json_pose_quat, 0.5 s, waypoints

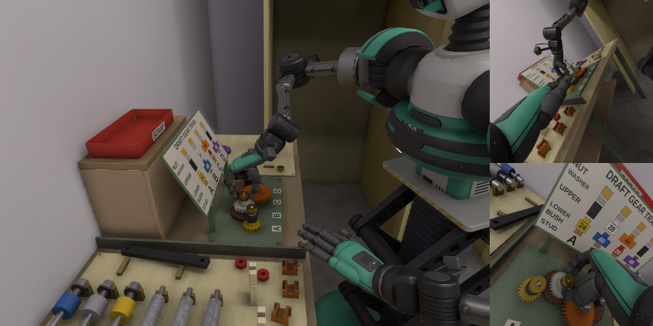R 455 -188 77, 2 1 -100, 91 -42 1, 31, tips 15 24 124, 24 69 125, 6 70 125, -10 40 66, -21 39 59. L 320 109 52, 16 -44 -88, -31 83 -47, 28, tips 55 -104 74, 26 -140 101, 5 -153 102, -18 -145 97, -40 -122 85. Base. Camera 575 507 547, -16 -87 -47, -98 20 -3
{"right": {"position": [0.455, -0.188, 0.077], "rotation": [0.001, -0.842, -0.539, -0.009], "gripper": 0.031, "thumb": [0.015, 0.024, 0.124], "index": [0.024, 0.069, 0.125], "middle": [0.006, 0.070, 0.125], "ring": [-0.010, 0.040, 0.066], "little": [-0.021, 0.039, 0.059]}, "left": {"position": [0.320, 0.109, 0.052], "rotation": [0.040, -0.175, 0.955, -0.238], "gripper": 0.028, "thumb": [0.055, -0.104, 0.074], "index": [0.026, -0.140, 0.101], "middle": [0.005, -0.153, 0.102], "ring": [-0.018, -0.145, 0.097], "little": [-0.040, -0.122, 0.085]}, "base": [0.000, 0.000, 0.000]}

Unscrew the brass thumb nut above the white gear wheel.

{"right": {"position": [0.456, -0.187, 0.077], "rotation": [-0.001, -1.000, -0.023, -0.003], "gripper": 0.022, "thumb": [0.015, 0.028, 0.124], "index": [0.024, 0.064, 0.125], "middle": [0.006, 0.065, 0.125], "little": [-0.021, 0.039, 0.060]}, "left": {"thumb": [0.056, -0.104, 0.074], "index": [0.026, -0.143, 0.097]}}
